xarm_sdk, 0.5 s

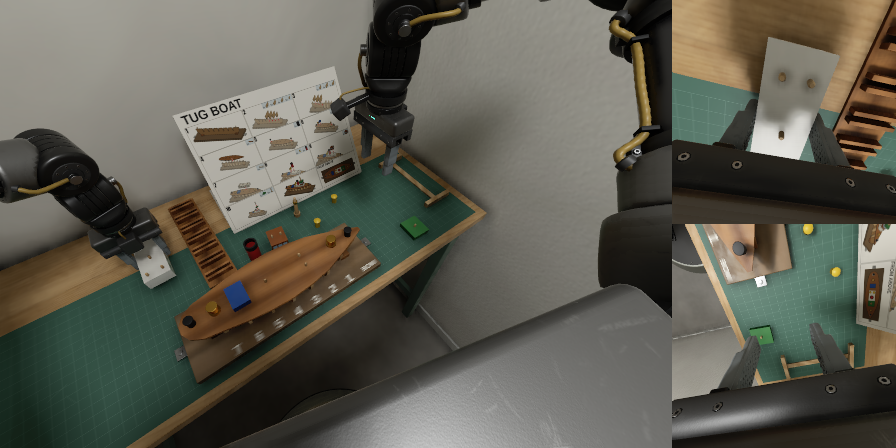R 531 -259 218, 0 -1 -100, 96 26 0, 57. L 588 268 35, 1 0 -100, 29 -96 1, 55. Base. Camera 122 -25 598, 58 -20 -79, -33 -94 0
right.set_servo_cartesian([531.3, -259.3, 217.6, -179.8, 0.3, 105.4])
right.set_gripper_position(443)
left.set_servo_cartesian([587.7, 267.7, 34.7, 179.7, -0.2, 17.1])
left.set_gripper_position(429)
base.move(0.0, 0.0, 0.0)

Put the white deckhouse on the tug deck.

right.set_servo_cartesian([530.5, -259.6, 217.9, -179.8, 0.3, 105.4])
left.set_servo_cartesian([540.7, 185.0, 98.7, 179.6, -0.5, -8.6])
left.set_gripper_position(336)
base.move(0.1, 0.0, 0.0)
